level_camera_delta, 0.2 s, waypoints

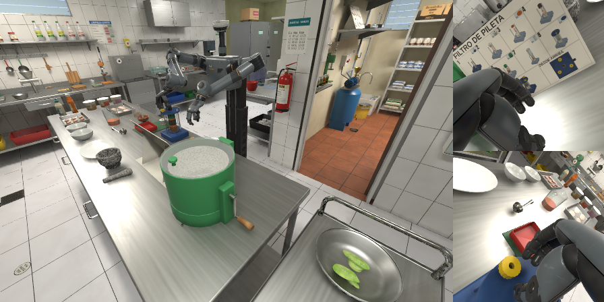R -464 416 1321, 1 100 0, -94 1 34, 37, tips 17 19 123, 26 73 124, 6 73 124, -13 40 66. L -223 460 1153, 0 100 1, 57 0 82, 43, tips 16 -17 123, 26 -77 125, 6 -77 125, -13 -40 66. Base. Camera 656, -2 51 86, 100 3 0

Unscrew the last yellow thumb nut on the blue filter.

R518501481501499500497t500502500i500499500m500500500r500500500 L498500500500500500500t500500500i500500500m500500499r500500500 B500500499
